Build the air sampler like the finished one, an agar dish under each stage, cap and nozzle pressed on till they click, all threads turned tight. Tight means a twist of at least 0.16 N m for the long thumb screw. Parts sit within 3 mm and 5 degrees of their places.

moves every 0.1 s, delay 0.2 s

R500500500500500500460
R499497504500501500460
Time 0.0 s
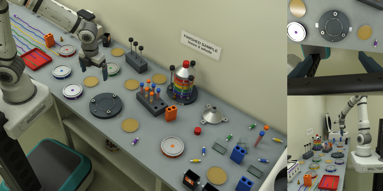C546 R442733505500600500587500451110e362626508

R498493510500502500460
R496492524500504500460
R493496540500506500460
R490502553500508500460
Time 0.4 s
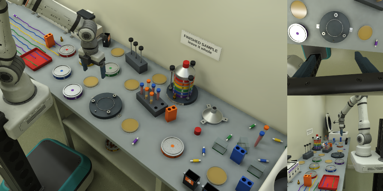C546 R441731510500600500586500449083e360626508

R488507561500509501460
R486510564500510501467
R484512565500510501500
R482513564500510500500
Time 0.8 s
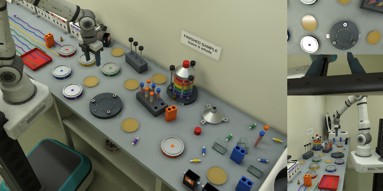C546 R436733533499600499579500439047e360626512

R481513563501509500500
R479514563501509501500
R478515563501509501500
R476516562500509501500
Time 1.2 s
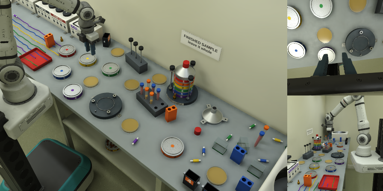C546 R428738558499600498570500429032e363627519

R475516561500509501500
R474516560501509501500
R473517560501509501500
R471517559501509501500
